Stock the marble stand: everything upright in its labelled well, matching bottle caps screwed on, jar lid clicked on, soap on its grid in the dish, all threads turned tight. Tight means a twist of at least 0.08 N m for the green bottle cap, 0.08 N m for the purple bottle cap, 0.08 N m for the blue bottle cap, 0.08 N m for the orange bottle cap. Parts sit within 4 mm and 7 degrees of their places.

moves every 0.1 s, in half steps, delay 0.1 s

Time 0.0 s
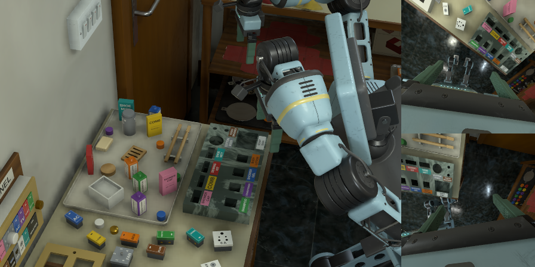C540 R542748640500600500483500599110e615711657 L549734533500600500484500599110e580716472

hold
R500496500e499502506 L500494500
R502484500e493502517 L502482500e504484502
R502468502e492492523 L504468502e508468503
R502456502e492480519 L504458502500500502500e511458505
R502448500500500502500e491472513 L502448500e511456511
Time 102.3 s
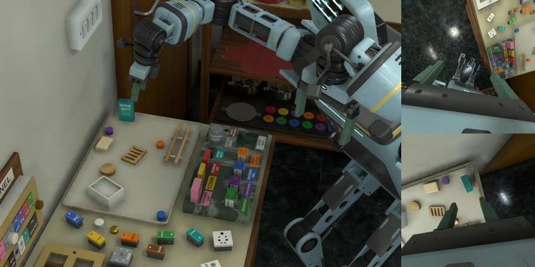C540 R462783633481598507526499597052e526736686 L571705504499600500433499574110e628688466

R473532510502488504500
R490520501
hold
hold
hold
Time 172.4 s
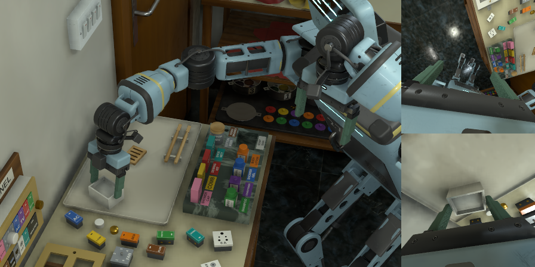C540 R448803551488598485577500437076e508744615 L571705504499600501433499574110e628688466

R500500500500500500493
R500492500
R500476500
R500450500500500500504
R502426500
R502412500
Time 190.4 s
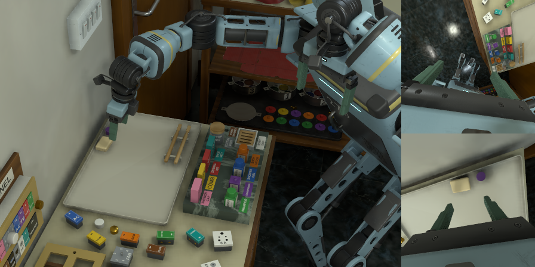C540 R449797605485599506530499595071e510742661 L575705528499600500433499574110e632688491

R454534498
R476530496500500504500
R490518497
hold
hold
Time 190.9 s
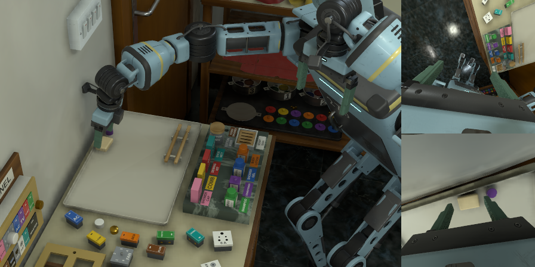C540 R440804605482598507531499595071e510746650 L575705529499600500433499574110e632688491

hold
hold
R500500500500500500490
hold
hold
hold
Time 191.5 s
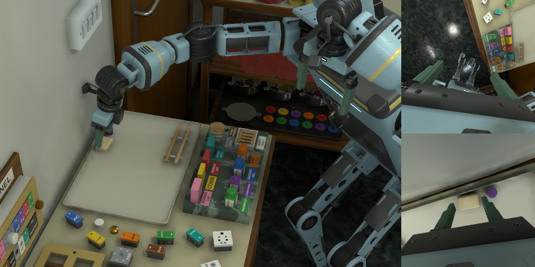C540 R440804605482598507531499595061e510746650 L575705528499600500433499574110e632688491

R500506500
R500518500
R500526500
R500524500
R500518500
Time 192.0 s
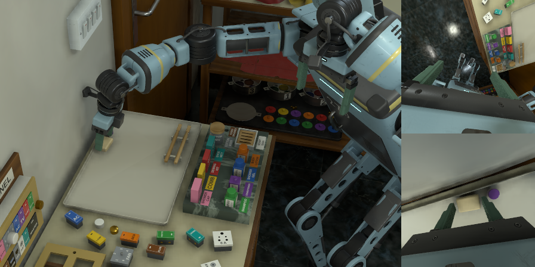C540 R440808605482598507531499595061e510748649 L575705528499600501433499574110e632688491

hold
hold
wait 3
R500500500500500500490
hold
hold
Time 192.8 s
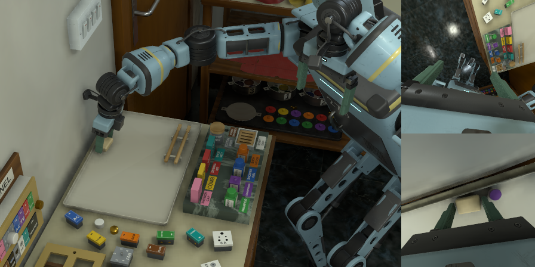C540 R440809605482598507531499595061e510749649 L575705528499600500433499574110e632688491

R500500500500500500496
R502492500
R508478499
R524464500
R546458500
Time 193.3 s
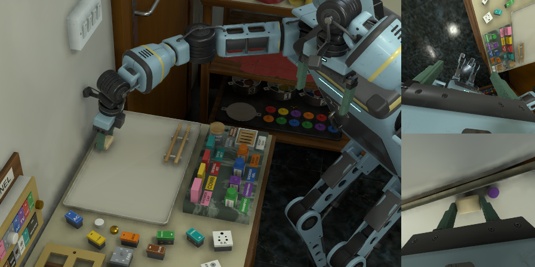C540 R442806605482598507531499595054e510747651 L575705528499600501433499574110e632688491

R570456502
R590460500500498498500
R604462501500496498500e506472566
R616466499
R623468501500498498500
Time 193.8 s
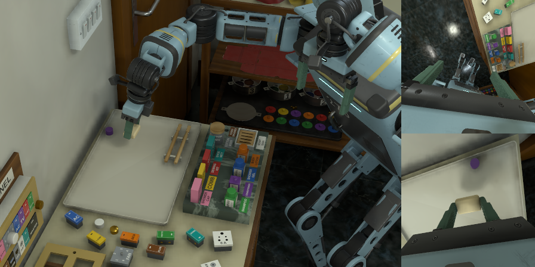C540 R464795605481598507529499596054e510741668 L575705529499600501433499574110e632688491

R624468499500496498500
R624466499
R624466499500498498500
R627466501500496498500
R625468501e502476500 Le500502500
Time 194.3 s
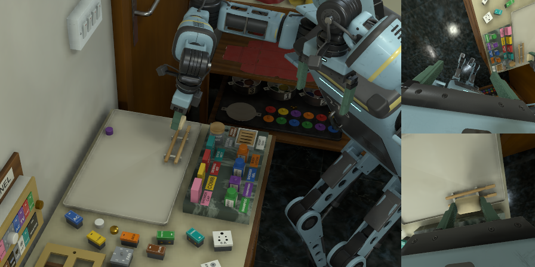C540 R498786605481598506526500596054e513737679 L575705528499600501433499574110e632688491

R624468499500498498500e501472486
R626468499500498498500e498474476
R624478499502496498500e495478462
R616498499e492482457
R598526499500498498500e492496455
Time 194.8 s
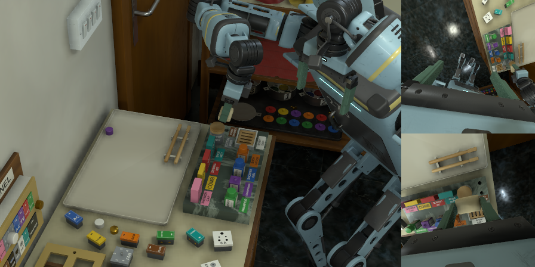C540 R532779605480598505523499597054e513731675 L576705529499600500433499574110e632688491

R570556498500498498500e490516459
R542566498
R520556500
R508536499
R502516500
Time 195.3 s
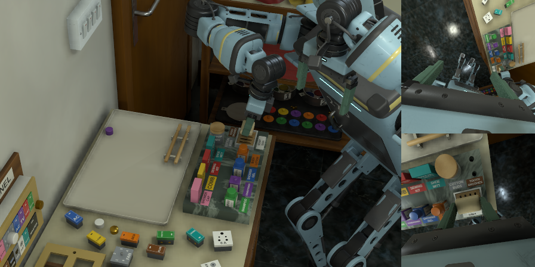C540 R545792606481598505522499597054e511735665 L575705528499600501433499574110e632688491

hold
R500500500
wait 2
R500506500
R500514500
R500518500
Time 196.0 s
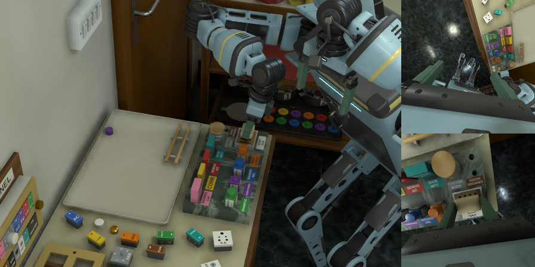C540 R545794605481598505522499597054e510736665 L575705528499600501433499574110e632688491

R498518500
R500518500
R500516500
hold
R500502500
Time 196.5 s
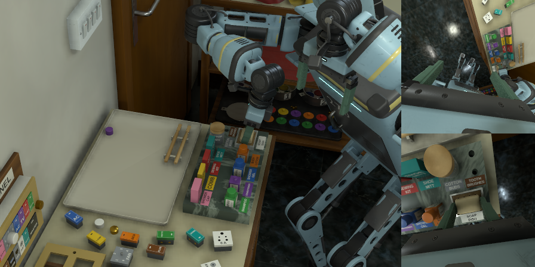C540 R545799606481598505522499597054e510740665 L575705528499600501433499574110e632688491

hold
hold
R500500500500500500510
R500500500500500500509
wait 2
R498490500
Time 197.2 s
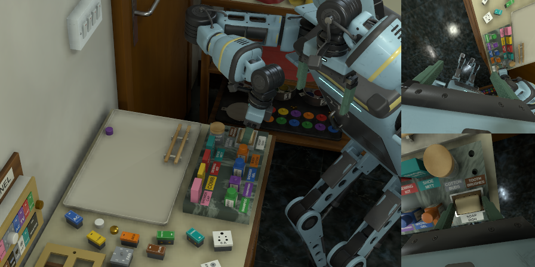C540 R545799606481598505522499597063e510740665 L575705528499600501433499574110e632688491

R498474500
R486452501
R466434505
R437438510502500502500e511464551
R405460515502500504500
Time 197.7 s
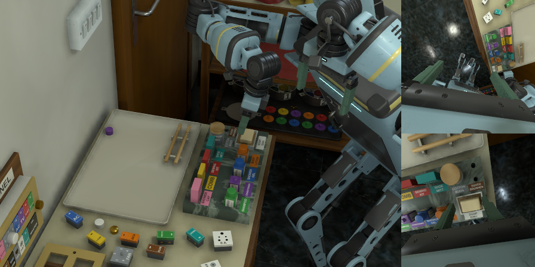C540 R540787606481598505522499597063e511735669 L576705528499600501433499574110e632688491

R383486517
R371506518500500504500
R369518518
R371522518501500506500
R371522518501500506500e506508520
